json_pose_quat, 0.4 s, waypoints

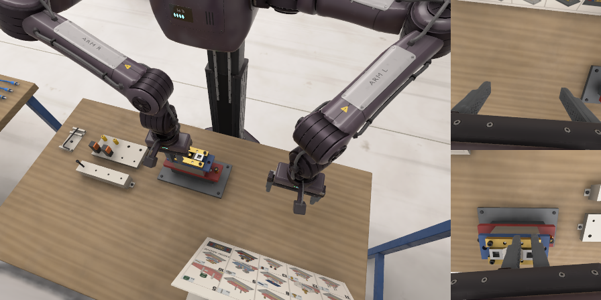R 418 17 171, 0 0 -100, 10 -99 0, 16. L 423 361 172, 0 0 -100, 1 -100 0, 110. Base. Camera 709 287 857, -46 -18 -87, -31 95 -3
{"right": {"position": [0.418, 0.017, 0.171], "rotation": [0.001, 0.999, 0.051, 0.000], "gripper": 0.016}, "left": {"position": [0.423, 0.361, 0.172], "rotation": [0.001, 1.000, 0.003, -0.001], "gripper": 0.110}, "base": [0.000, 0.000, 0.000]}

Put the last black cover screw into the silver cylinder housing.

{"right": {"position": [0.444, -0.129, 0.166], "rotation": [-0.001, 1.000, 0.031, 0.000], "gripper": 0.026}}
